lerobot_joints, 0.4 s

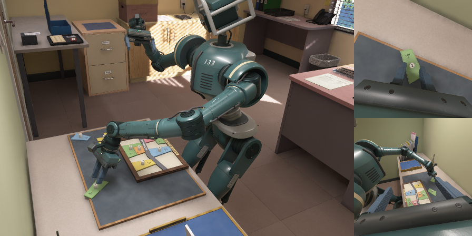R joints 10 60 38 126 -45 87 -35, 296 -256 434, 21 91 -35, 97 -17 15, 110. L joints 79 20 -102 71 -121 62 73, 624 119 63, 44 8 -89, 18 -98 0, 33. Torso joints 371. Base. Camera 787 1065 838, -41 -78 -48, -89 45 4
{"right_j1.pos": 9.5, "right_j2.pos": 60.3, "right_j3.pos": 38.2, "right_j4.pos": 125.6, "right_j5.pos": -45.2, "right_j6.pos": 86.9, "right_j7.pos": -35.5, "right_grip.pos": 100, "left_j1.pos": 79.4, "left_j2.pos": 20.1, "left_j3.pos": -101.6, "left_j4.pos": 70.9, "left_j5.pos": -121.5, "left_j6.pos": 62.1, "left_j7.pos": 73.2, "left_grip.pos": 30, "t1.pos": 370.7, "forward.pos": 0.0, "left.pos": 0.0, "turn_left.pos": 0.0}

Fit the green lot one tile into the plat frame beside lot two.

{"right_j1.pos": 9.5, "right_j2.pos": 60.3, "right_j3.pos": 38.2, "right_j4.pos": 125.6, "right_j5.pos": -45.1, "right_j6.pos": 86.9, "right_j7.pos": -35.5, "right_grip.pos": 100, "left_j1.pos": 78.1, "left_j2.pos": 19.4, "left_j3.pos": -101.6, "left_j4.pos": 68.6, "left_j5.pos": -121.4, "left_j6.pos": 60.7, "left_j7.pos": 72.2, "left_grip.pos": 28, "t1.pos": 370.7, "forward.pos": -0.2, "left.pos": 0.2, "turn_left.pos": 0.0}
